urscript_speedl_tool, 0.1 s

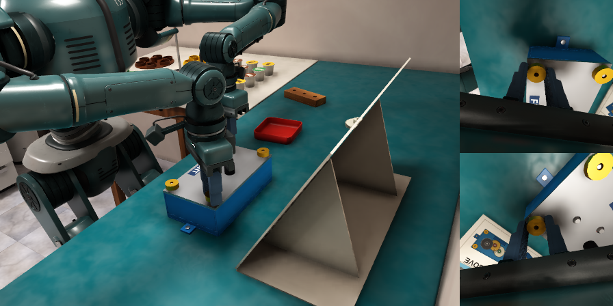R -59 400 573, -1 100 1, -40 -1 92, 26. L -37 400 787, 0 100 0, 74 0 -67, 26. Base. Camera 487, -3 49 87, 100 7 0

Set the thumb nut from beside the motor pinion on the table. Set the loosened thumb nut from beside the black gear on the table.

speedl(in_tool([0.015, -0.002, -0.080, -0.01, -0.01, 0.79]), a=5) # right
rq_move(213) # right
speedl(in_tool([0.000, 0.000, -0.031, 0.01, 0.00, 2.01]), a=5) # left
rq_move(214) # left
set_base([0.000, 0.000, 0.00])
